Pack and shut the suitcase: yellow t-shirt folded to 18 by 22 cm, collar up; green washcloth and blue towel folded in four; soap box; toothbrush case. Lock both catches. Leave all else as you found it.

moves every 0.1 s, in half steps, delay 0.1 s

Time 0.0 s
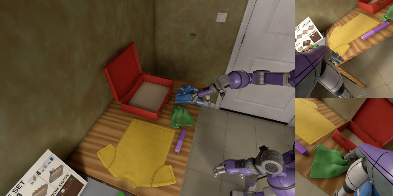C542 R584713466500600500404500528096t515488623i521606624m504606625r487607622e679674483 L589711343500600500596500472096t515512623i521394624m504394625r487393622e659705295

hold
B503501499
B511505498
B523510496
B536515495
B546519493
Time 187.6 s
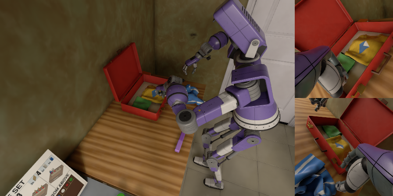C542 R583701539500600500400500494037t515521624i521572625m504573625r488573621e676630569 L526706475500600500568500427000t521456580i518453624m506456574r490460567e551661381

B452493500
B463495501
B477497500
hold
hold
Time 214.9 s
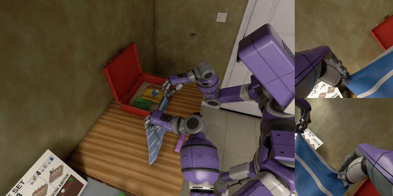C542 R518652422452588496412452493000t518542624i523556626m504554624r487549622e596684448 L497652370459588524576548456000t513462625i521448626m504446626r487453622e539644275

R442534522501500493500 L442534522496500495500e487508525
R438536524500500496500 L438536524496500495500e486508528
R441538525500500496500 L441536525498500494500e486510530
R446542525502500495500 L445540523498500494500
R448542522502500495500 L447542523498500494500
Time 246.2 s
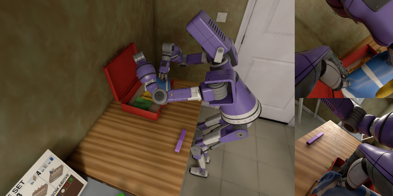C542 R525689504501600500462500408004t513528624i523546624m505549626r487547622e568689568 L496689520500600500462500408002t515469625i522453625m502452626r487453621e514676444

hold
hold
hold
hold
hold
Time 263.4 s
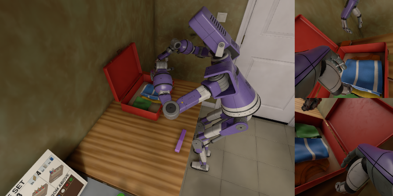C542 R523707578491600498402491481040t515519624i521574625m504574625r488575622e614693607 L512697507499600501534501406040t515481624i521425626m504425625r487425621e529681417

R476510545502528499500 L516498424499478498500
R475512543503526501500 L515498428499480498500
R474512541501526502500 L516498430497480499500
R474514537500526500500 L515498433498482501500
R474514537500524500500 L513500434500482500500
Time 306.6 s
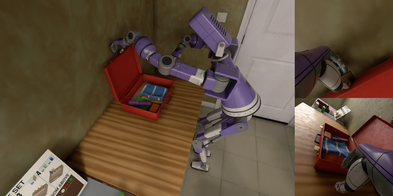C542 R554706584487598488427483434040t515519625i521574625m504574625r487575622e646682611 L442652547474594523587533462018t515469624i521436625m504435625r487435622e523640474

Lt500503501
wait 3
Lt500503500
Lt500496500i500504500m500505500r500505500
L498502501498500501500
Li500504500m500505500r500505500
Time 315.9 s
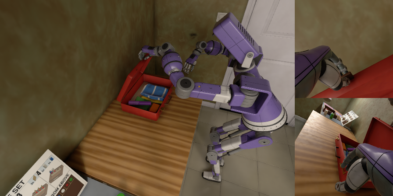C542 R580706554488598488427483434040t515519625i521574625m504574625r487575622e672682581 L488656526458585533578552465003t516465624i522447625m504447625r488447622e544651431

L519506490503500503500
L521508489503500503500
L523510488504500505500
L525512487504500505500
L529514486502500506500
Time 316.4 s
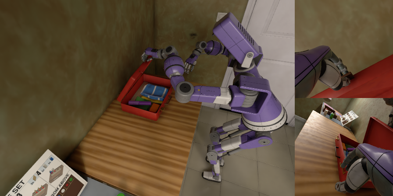C542 R579706554487598488427483434040t515519625i521574625m504574625r487575622e672682581 L494658524456582536576555467003t516465624i522447625m504447625r488447622e543656426

L532518484503500507500
L536520483505500507500e499518472
L538522482505502507500
L540526481506502508500
L543532479507502510500
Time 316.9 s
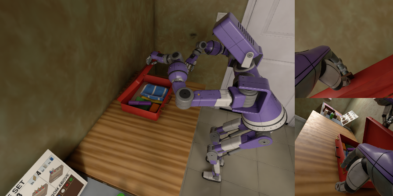C542 R579706554487598488427483434040t515519625i521574625m504574625r487575622e672682581 L502664520451578539572561468003t517465624i522447625m504447625r488447622e543662419

L545536479508500509500
L547540478506500508500e505536472
L547544478506502508500e508536473
L545548479506502508500e510540472
L545552479508502509500e511544476
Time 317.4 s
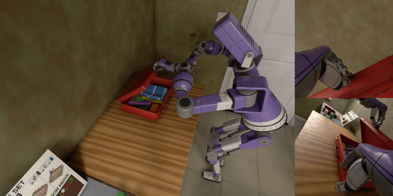C542 R579706554487598488427483434040t515519625i521574625m504574625r487575622e672682581 L514674515445571544566570471004t517466624i522447625m504447625r488447622e545672412

L543554479508502509500t501489496m500504498e514546477
L540554481507502510500e517546478
L538556482506502508500e518546481
L534558483506502508500e520546481
L532558484506502508500e521544482
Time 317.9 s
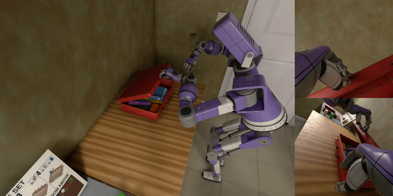C542 R579706554488598488427483434040t515519625i521574625m504574625r487575622e672682581 L524688510439563549559577474004t516466624i522447625m504447625r488447622e550684406

L527554486506502508500e520538485
L523552488506502508500e521536487
L521552489506502508500e519534490
L518546490505502507500e518528490
L516546491504502505500e517526493
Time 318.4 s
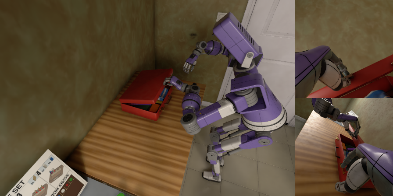C542 R580706554488598488427483434040t515519625i521574625m504574625r487575622e672682581 L530701508435555553551583477004t516467624i522448625m504447625r488447622e555693403

L512538493504500505500t500488496i499501499m500503499r499500500e516522496
L510536493503500503500e514520496
L508532494503500503500e512516497
L507528495503502503500
L505524496
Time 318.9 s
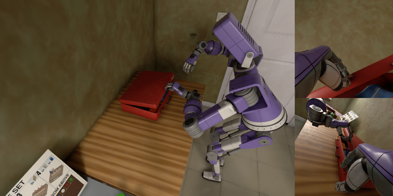C542 R580706554487598488427483434040t515519625i521574625m504574625r487575622e672682581 L533711506433549555546586480005t516468624i521448624m503447625r487447622e558698402

L505522496501500502500
L503522497501500502500
L503518497
L501510497502500499500
hold
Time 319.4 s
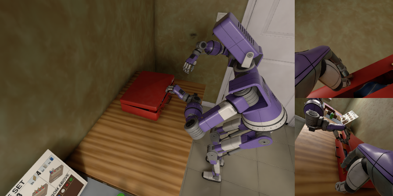C542 R580706554488598488427483434040t515519625i521574625m504574625r487575622e672682581 L533715506432547556544588480006t515468624i521448624m503446626r487447622e560700402

hold
hold
L499504498
L502508499
L504510498
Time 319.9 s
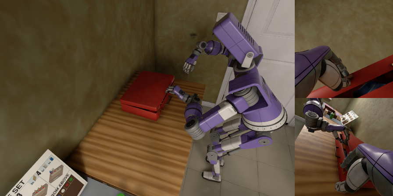C542 R580706554487598488427483434040t515519625i521574625m504574625r487575622e672682581 L534717506431546556544588481006t515468624i521448624m503446626r487446622e560701402

L504512498
L502512499
L502512499
L502512499
L504512498
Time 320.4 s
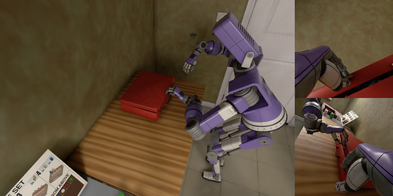C542 R580706554487598488427483434040t515519625i521574625m504574625r487575622e672682581 L534720506431546556544588481007t515469625i521448624m503446626r487446622e561702402

L504512498t501486496i500504499r501501500
L502512499e498498501
L502512499
L502510499
L500498500500500500500
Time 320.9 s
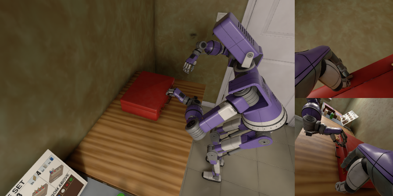C542 R580706554487598488427483434040t515519625i521574625m504574625r487575622e672682581 L534722506431546556543588481006t515468625i521449625m503445626r487445622e562703403

L500498500499500498500
hold
hold
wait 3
Rt506503500i500506500m500501500
Rt530517497i501519500m500512502r500506501
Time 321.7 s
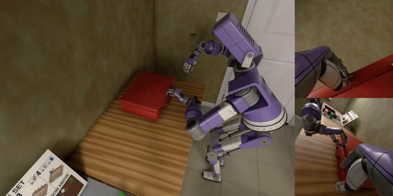C542 R580706554487598488427483434040t517520625i521575625m504574625r487575622e672682581 L534722506431546556543588481006t515469625i521449625m503445626r487446622e562703403

Rt549538484i504548489m500544500r499518501
Rt545557467i505556477m500564487r497550491
Rt517563456i504542478m501560475r496555483
Rt488551463i502519486r497540481
Rt487527481i501507493m500510492r499514490
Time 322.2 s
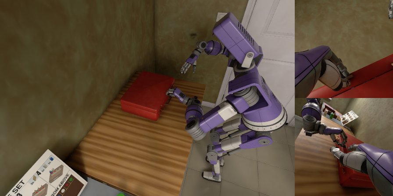C542 R580706554488598488427483434035t566593582i526638603m504648607r483634608e672682581 L534722506431546556543588481006t515469625i521449625m503445626r487446622e562703403

Rt492509493m500498502r499506495
Rt496497506i502494505m500467520r500491507
Rt492488514i502484513m500415510r503446516
Rt484481517i502478516m501398467r506405489
Rt478481512i501478514m501430440r506416449
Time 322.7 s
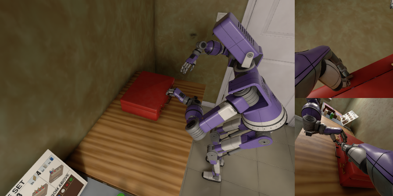C542 R580706554488598488427483434000t549591589i528625613m505563615r487580620e672682581 L534722506431546556543588481006t515469625i521449625m503445626r487446622e562703403

Rt483490504m501477450r503458440
Rt492497499i500492504 Lt502485496i500502499
Rt498497501m500501494
Rt500496502r500500497 Lt502486496m501505498
Rt500496502 L500500500501502497500t501493498i500501499m500503499r500501500
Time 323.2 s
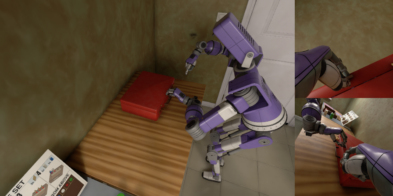C542 R580706554487598488427483434000t533580594i529610621m505541564r490537560e672682581 L534722506431546556543588481006t515469625i521449624m503445626r487446622e562703403

Rr500500499 Lt500501500i499500500m499500500r500499500
Li500499500m500499500
L500500500499500498500t500501500i500498500m500498500r500498500
Lt500501499i500497500m500497500r500497500
Lt500503499i500496500m500496500r500496500
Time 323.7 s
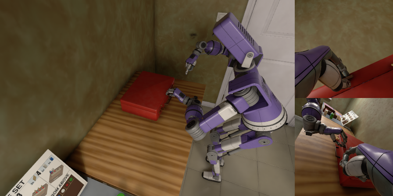C542 R580706554487598488427483434000t533578595i529610621m505541564r490537559e672682581 L535722506432547557544588481011t515471625i521447624m503444626r487444622e562703402

Lt500508500i500488501m500489500r500487500
Lt500506500i500488501r500487500
Lt500502500m501490500r500489500
Lt500497500m501497500
Li500498500r500501500
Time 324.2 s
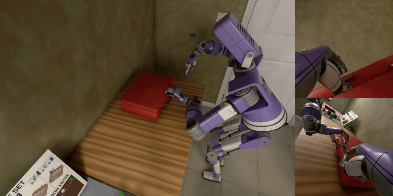C542 R580706554487598488427483434000t533578595i529610621m505541564r490537559e672682581 L534722506432547557544588481028t515475625i521434625m504432626r487430622e562703402

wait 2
L502500499
L504500498
L507500497
Re505480507
Re510452513
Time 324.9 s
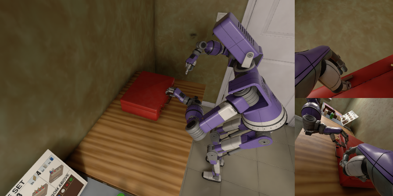C542 R579706554487598488427483434000t533578595i529610621m505541564r490537559e672681581 L536722505432547557544588481027t515474625i521433625m504432626r487432622e562703402

Re511430517 L500500500
Re513428514
Re509432511
Re503446507
Re498456505
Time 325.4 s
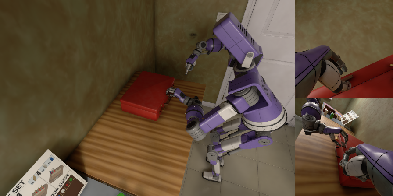C542 R580706554488599488427483434000t533578595i529610621m505541564r490537559e674664584 L536722505432547557544588481027t515474625i521433625m504432626r487432622e562703402

R499502498499502503500 L502500499
R497508493500510504500 L508498494497498499500
R494514485499518507500 L516496491497498497500
R493518483499522509500 L522496486497498497500
R492520482500522511500 L523496484496496495500
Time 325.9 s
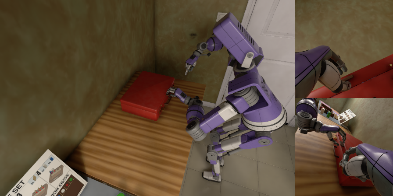C542 R579708552483598489422480440000t533578595i529610621m505541564r490537559e676654585 L538721504432548555546587480027t515474625i521433625m504432626r487432622e563704401

R492522482500524511500 L523498482496494495500
R492522482498526512500e502484499 L516500482496494495500e502498495
R492520482498524512500e500492500 L512502482496494495500
R491518480498522512500e498510501 L507502482493496494500
R494520481499520509500 L507504480493496494500
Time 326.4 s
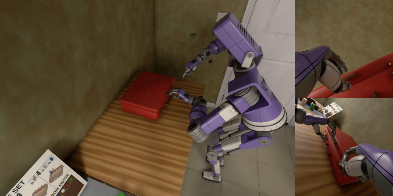C542 R576713548472596493414472458000t533578595i529610621m505541564r490537559e676650584 L542721499432553550550584479027t515474625i521433625m504432626r487432622e564704399

R494520481498522512500 L503502477495494493500
R492520482498524512500 L505504476495494493500
R488522477499526513500 L504506472493494494500
R486526473500532515500 L500508465492492492500
R486528471499536518500 L498510460492490491500
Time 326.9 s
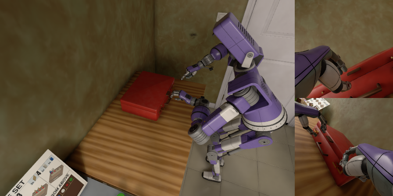C542 R574720541461592500410462479000t533578595i529610621m505541564r490537559e676663584 L543723491433561543557579477027t515474625i521433625m504432626r487432622e565703394

R486528471499538518500 L498510460492490491500
R485530469499538518500 L497512458492490491500e502488475
R487530469501536517500 L496516460490492491500
R488530471500534515500e490622441 L494518461491492493500
R489528474500532515500e490610435 L493520464492492492500
